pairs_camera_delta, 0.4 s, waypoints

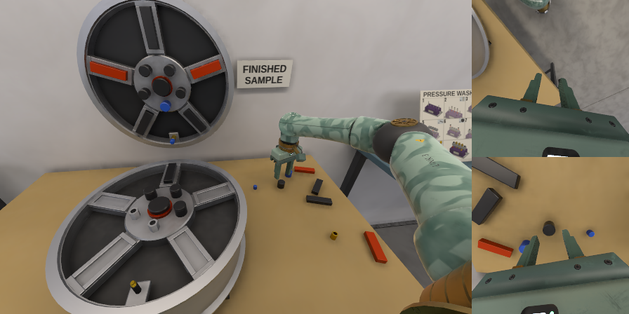R 186 67 717, 0 83 56, -88 26 -40, 47. L -504 258 81, 0 83 56, -67 41 -61, 35. Base. Head -32 34. Camera 528, 0 -83 -56

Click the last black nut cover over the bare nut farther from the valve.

R: position x=+3 y=+39 z=+28 rotation rx=+0.2 ry=+0.1 rz=-0.1 | L: position x=+0 y=+0 z=+0 | base forward=+0 left=+0 turn_left=+0.0
